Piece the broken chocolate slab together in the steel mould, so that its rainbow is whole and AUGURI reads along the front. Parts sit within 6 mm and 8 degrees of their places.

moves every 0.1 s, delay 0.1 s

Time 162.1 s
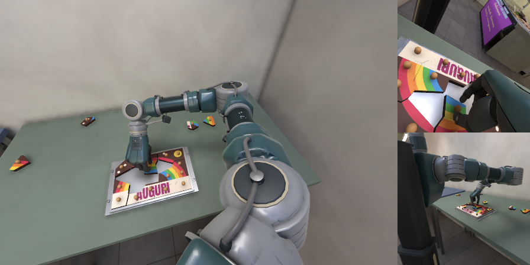C549 R452631323501600498501498400012t515527625i515565626m507544566r490541558l478541553e527571348 E445549

R529489531500525500500m500499503
R538495540500531500500m500500502r500500502
R540498542501533500500m499500502r500500502l500500502
R540499543501534500500m499500502r500500502l500500502
R539499543501534500500i500499499r500500502
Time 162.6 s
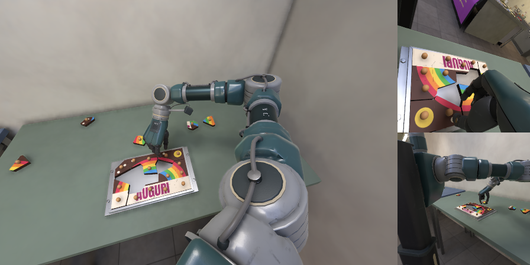C549 R466627339500600498459498409014t515526624i515568626m507542571r490541563l479539558e549563345 E445549

R540499544500534500500m500501502r500500502
R540500543500534500500
R540500544501534500500r500499501
R539500543501534500500m500501501r500499501
R540499543501534499500
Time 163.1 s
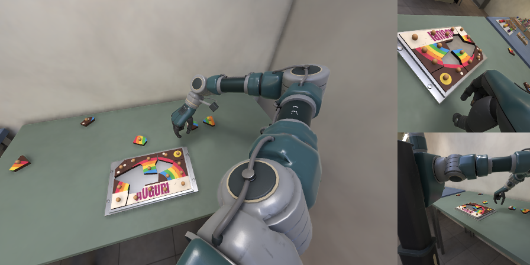C549 R485627362499600499415499448014t515526624i515567625m506543573r490541565l478539559e569552336 E445549

R540499543500534499500e517489487
R539499543500533500500e514492488
R538500542501533500500e510496492
R534505537501529499500e505495495
R528508531501524499500e502499498
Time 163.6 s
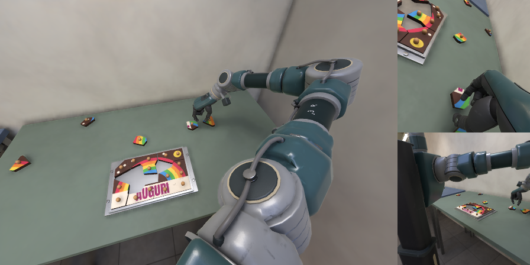C549 R503627383499600499400499499014t515526624i515567625m506543574r490540566l479539559e577547329 E445549

R518511520501516499500e498502502
R510511511501510500500
R504508503
hold
R499499499500500500500
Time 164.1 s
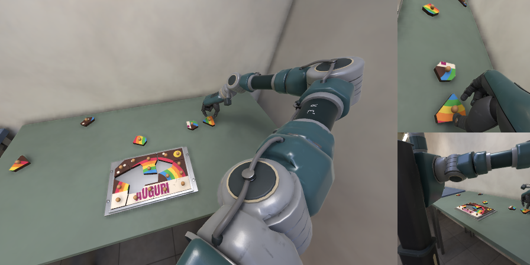C549 R514632396500600500405500531014t515526624i515567625m506543574r490540566l479539559e577546329 E445549

hold
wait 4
R499499498
hold
hold
R500499498
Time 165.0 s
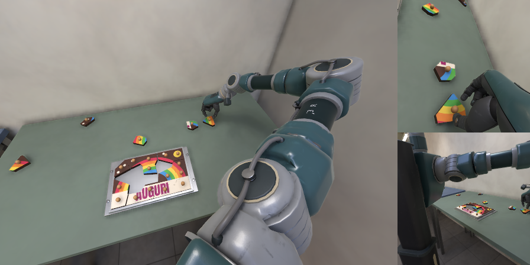C549 R513632396500600499405500531014t515526624i515567625m506543574r490540566l479539559e577546329 E445549

hold
R500502498
R501507499
R500510499t500505500i500496500
R500510499
R500508498t500505500
R500505498t500505500i501496500
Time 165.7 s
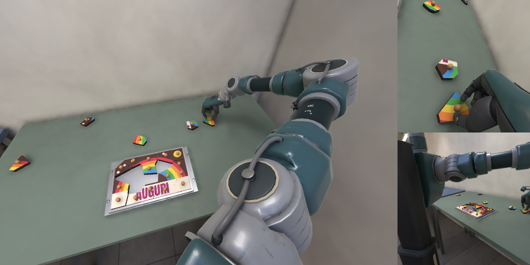C549 R514635396500600499405500531011t515528625i515566625m506543574r490540566l479539559e576547330 E445549

Rt500505500i501496500
R500500499i500496500
Rt500504500i500496500
Rt500502499i500499499
Rt500506498i501494498m500500498r500500498l500500499
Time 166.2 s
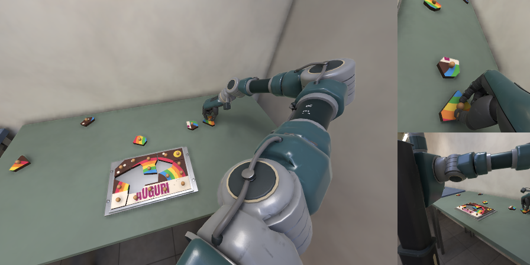C549 R514637396500600499405500531002t515535625i516561626m506543574r490540566l479539559e576548331 E445549

Rt500507498m500500497r500500497l501500497
Rt500507498i501493498
R499497498m500500497r500500497
R498490497501499500500m500500497r500500497l500500498
R496480493501498500500m500500497l500500498
R488470482500493500500m500500497r500500497l500500498
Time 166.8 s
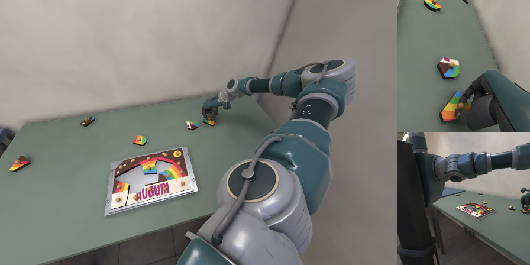C549 R514636395500600500405500531001t515536624i516560625m506544570r490540562l479539556e576547330 E445549

R478467469500487500500m500500497l501501498
R469476458500481500500
R463489450500477500500m500500497r500501498l500501498
R460498447499475500500
R459500447499475500500
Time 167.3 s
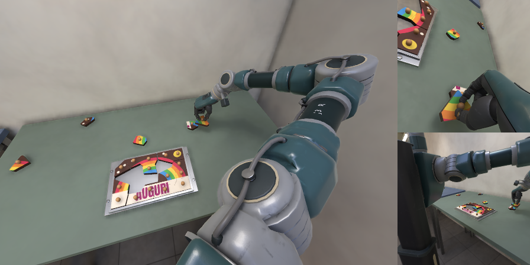C549 R502624380500600500400500507001t515536624i516560625m507544566r490540559l479541553e579544327 E445549

R460500447499476500500m500501499r500502499
R460499446500476500500
R460499446500476500500
R460499447500476501500
R461500448499476501500
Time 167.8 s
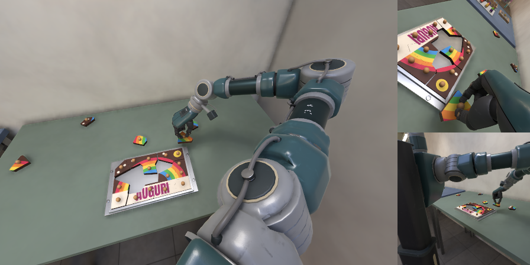C549 R482625353500600500407500464002t515536624i516560625m507545564r490542557l478541552e573549333 E445549

R462501449499477500500
R467505456499480500500
R474510464500484500500
R485514478500490500500
R493515488
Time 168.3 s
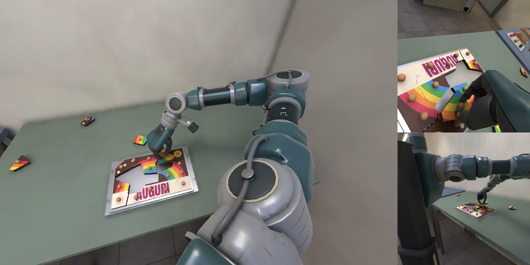C549 R465627330500600499426500433002t515536624i516560625m507545564r490542557l478541552e560559341 E445549

R499510496500499501500
hold
hold
hold
hold
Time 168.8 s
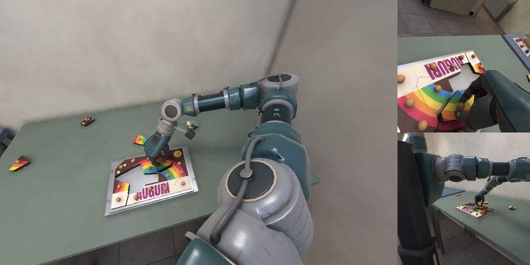C549 R463631327500600499429499430002t515536624i516560625m507545564r490542557l478541552e557562342 E445549

R501501498499501500500
R501502498
R501503498
R501504499
R501505499
R500505499
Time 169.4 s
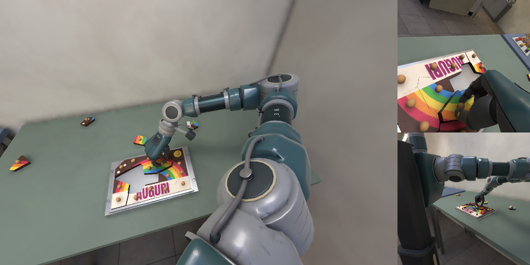C549 R464632327500600498428498430002t515536624i516560625m507545564r490542557l478541552e557562342 E445549

R500505498
R500504498
R501502498
R501501499
hold
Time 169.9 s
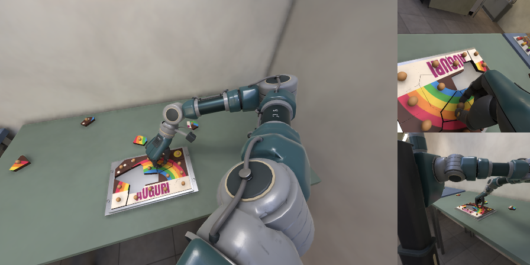C549 R464635327500600498428498430002t515536624i516560625m507545564r490542557l478541552e557563342 E445549

hold
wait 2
R500499498t501505499i500495499
R500498498t500502500i500498500
Rt500499500i500501500
R500497499t500499500i500501500
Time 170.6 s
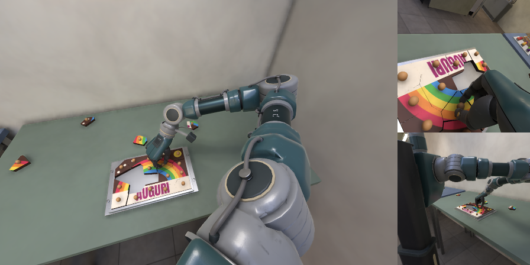C549 R464635327500600498428498430003t515535625i515561626m507545564r490542557l478541552e557563342 E445549

R500494499t500498500i500502500
R500490499t500498500i500502500
R498486501500501500500t500493500i500506500m500500502r500499501l500500501
R493483506i499504500m500498504r500499502
R481484518m500499504r500498506l500499505e486502506
